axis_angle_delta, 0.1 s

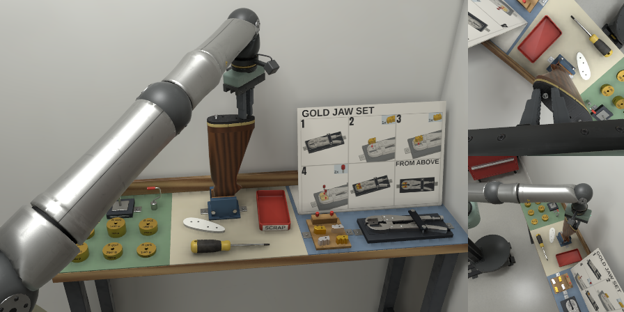R 635 -415 311, 4 -3 -100, -72 69 -5, 15. Camera -435 -286 821, 86 -8 -51, -10 -100 -1

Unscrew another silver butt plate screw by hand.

position: 0.0 0.0 0.1; rotation: 0.05 -0.04 -1.00 27.5
